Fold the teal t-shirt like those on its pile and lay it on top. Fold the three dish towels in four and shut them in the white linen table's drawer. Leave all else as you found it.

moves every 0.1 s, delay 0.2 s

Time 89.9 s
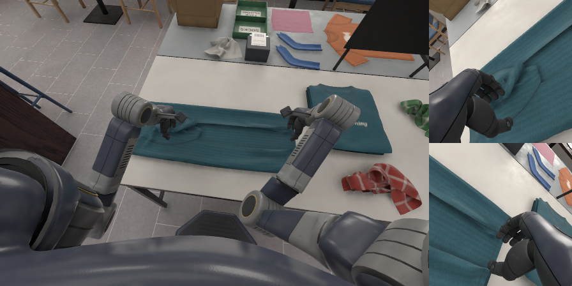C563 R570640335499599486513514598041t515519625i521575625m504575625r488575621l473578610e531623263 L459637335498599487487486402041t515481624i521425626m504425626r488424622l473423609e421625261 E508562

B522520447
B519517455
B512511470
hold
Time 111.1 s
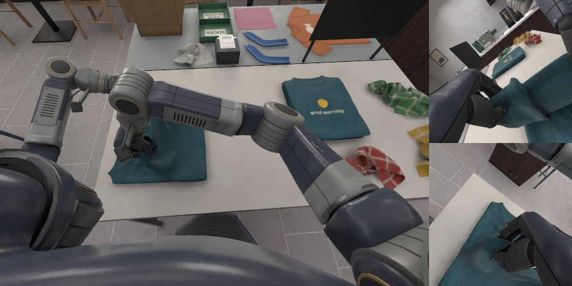C563 R449620302529596501404529498004t515540622i521559624m504560624r487557622l472559609e534584303 L445620348545589506412546489003t516457622i521439625m504440625r487444622l472443609e395603271 E508562

R479522496500500498500 L479522497500499498500
R481523497501500498500 L481523497500499498500
R483524497501500498500 L483524497501499497500
R484526497500500498500 L484526497501500497500e501500503
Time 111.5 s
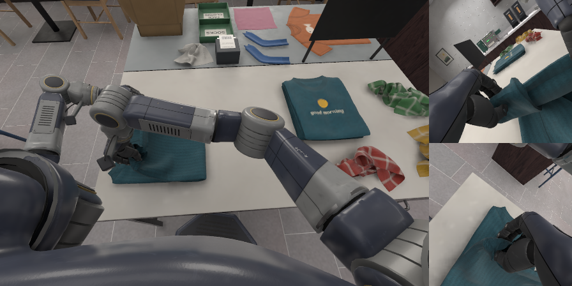C563 R439630301532595501405532496004t515540622i521559624m504560624r487557622l472559609e523584299 L434630347549587508414549487003t516457622i521439625m504440625r487444622l472443609e397605268 E508562

R486526497500500498500 L485526497500500498500
R489522498501500498500 L489522498500500499500
R493516498 L494515498501500499500
R498508499 L498507499
